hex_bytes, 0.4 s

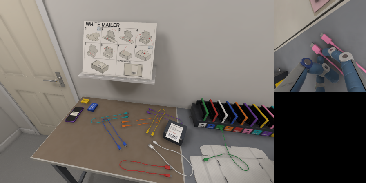R 926 701 262, 56 80 24, -73 61 -31, 20, tips 0 28 100, 12 6 147, -11 6 147. Base. Camera 719, 0 60 80, 100 0 0

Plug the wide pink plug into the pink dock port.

7FA7BD77C800800800CDC8008098128128127EC7E17FC7EB800800800
